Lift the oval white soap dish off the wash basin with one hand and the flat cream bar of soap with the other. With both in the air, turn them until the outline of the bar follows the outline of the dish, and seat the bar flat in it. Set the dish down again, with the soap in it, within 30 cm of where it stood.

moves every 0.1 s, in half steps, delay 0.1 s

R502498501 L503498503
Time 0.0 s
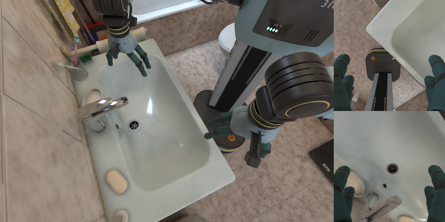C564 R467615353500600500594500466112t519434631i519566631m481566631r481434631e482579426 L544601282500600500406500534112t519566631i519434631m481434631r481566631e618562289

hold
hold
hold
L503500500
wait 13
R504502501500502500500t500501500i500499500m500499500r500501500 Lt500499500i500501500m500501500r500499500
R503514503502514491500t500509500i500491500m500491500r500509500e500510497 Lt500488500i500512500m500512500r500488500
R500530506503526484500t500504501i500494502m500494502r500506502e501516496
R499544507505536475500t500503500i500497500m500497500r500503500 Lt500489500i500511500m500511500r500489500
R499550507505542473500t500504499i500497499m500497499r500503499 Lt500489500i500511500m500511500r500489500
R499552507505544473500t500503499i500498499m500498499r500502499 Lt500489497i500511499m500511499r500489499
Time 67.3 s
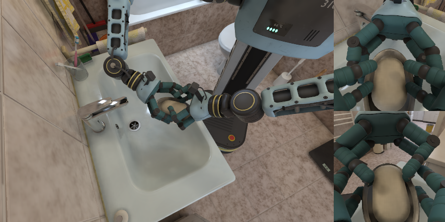C564 R507620313583530454452500412094t519438631i519548632m481546632r481454631e472565404 L505619314423556530537500593032t519526614i519477613m481470616r481531615e612546296

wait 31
L504496501t500502501i500498502m500506499r500493499
L506494500t500507504i500492505m500500502r500499502
L507492501t500511506i500487507m500494504r500506505
L508490499t500510505i500487505m500493504r500507504
L513488498m500493503r500507503
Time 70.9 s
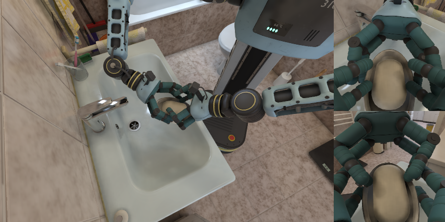C564 R507620313583530454452500412094t519438631i519548632m481546632r481454631e472565404 L506618314423556530537500593049t519534619i519468618m481466618r481534618e613545296

L521484494m500497501r500505502
L535480490r500504501
L559474480r500501501
L577470471r500499500
L568474476
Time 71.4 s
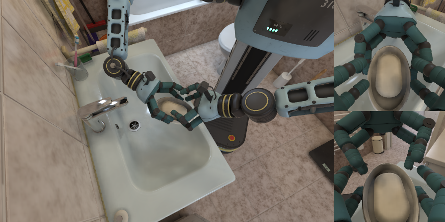C564 R507620313583530454452500412094t519438631i519549632m481546632r481454631e472565404 L512615311423556530537501593059t519538620i519462620m481462620r481539621e617542294

L543484487r500499499
hold
R500498503
hold
hold
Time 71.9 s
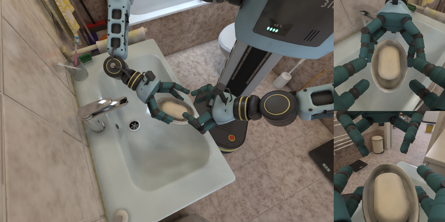C564 R507620313583530454452500412094t519438631i519549632m481546632r481454631e472565404 L518612309423556530537500593059t519538620i519462620m481462620r481538620e625538292

R486492504502504501500e503500503 L532490490
R466486506502506501500e502492507 L561480484e524490494
R441470502502512501500e503468503 L591474480e580470489
R424454493502520501500e502448494 L609474483
R413442489500526500500 L618476485
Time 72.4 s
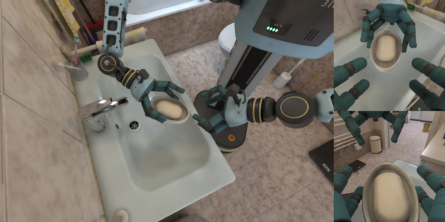C564 R501618313582531451448501414094t519438631i519549632m481546632r481454631e473563405 L527610306423556530537500593059t519538620i519462620m481462620r481538620e631536291

R408436485500528500500 L621476487
R405436485500530500500 L620478492
R405436485499528502500 L613480494
R408440488499528502500 L582486496
R411446490500528500500 L548490499
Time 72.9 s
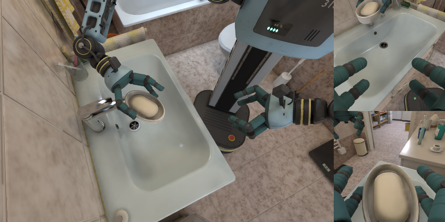C564 R482606310571531437433501426094t519438631i519549632m481546632r481454631e474553405 L550605303422556530536501593059t519538620i519462620m481462620r481538620e653530291

R415454498500528500500
R417462505500526500500
R420470516500526500500
R423476526499526502500
R426486537499524502500
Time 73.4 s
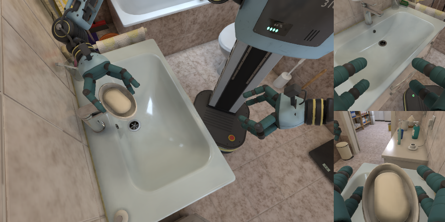C564 R464598310558531425421501439094t519438631i519549632m481546632r481454631e475548405 L553605303423556530537500593059t519538620i519462620m481462620r481538620e658528292

R428494544499524502500
R431504554500522500500
R434512562500522500500
R436520572500522500500
R438528582500522500500
